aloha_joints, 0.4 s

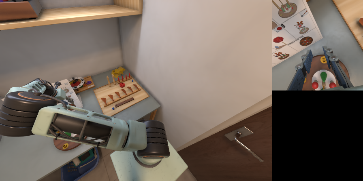R joints -57 62 -43 69 32 49 33, 625 331 182, 29 -8 -95, -27 -96 -1, 35. Torso joints 435. Base. Camera -13 94 789, 56 -36 -74, -53 -85 0
[-0.994, 1.078, -0.752, 1.208, 0.554, 0.857, 0.578, 0.26, 0.435, 0.000, 0.000, 0.000]

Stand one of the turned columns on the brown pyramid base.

[-0.792, 1.102, -0.725, 1.060, 0.540, 0.899, 0.467, 0.26, 0.435, 0.000, 0.000, 0.000]
